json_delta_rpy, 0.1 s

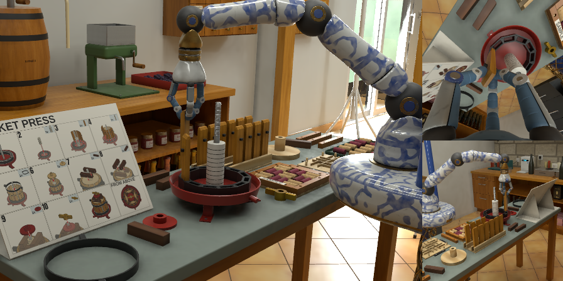R 530 349 241, 0 0 -100, -97 -26 0, 6, tips 0 -20 146, 6 3 145, -6 4 145. Base. Camera -416 1544 572, 57 -78 -25, -80 -59 4

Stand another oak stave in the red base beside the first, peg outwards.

{"arm": {"position": {"x": -0.8, "y": 2.8, "z": -3.1}, "rotation": {"roll": 0.0, "pitch": 0.0, "yaw": 2.5}, "grip": 0.00}}
